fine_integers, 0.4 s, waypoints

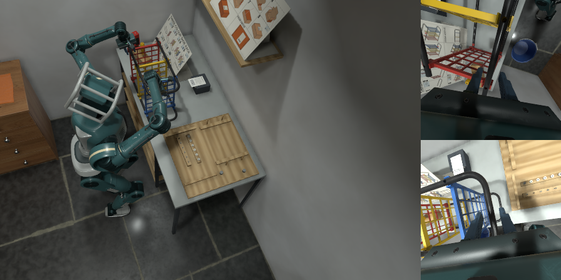R 404 186 356, 38 17 -91, 14 -98 -13, 36. L 262 529 356, 21 11 -97, -96 -14 -22, 36. Base. Camera 153 -960 1854, 25 45 -86, 95 -26 14
40372,18608,35564,-29210,-1718,-6017,3627,26192,52875,35600,-22157,19022,-1324,3582,0,0,0

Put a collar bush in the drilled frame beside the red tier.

39818,14381,36904,-29452,-1612,-5573,3626,27043,52794,36652,-21481,17817,-3304,3582,8,-2,-2
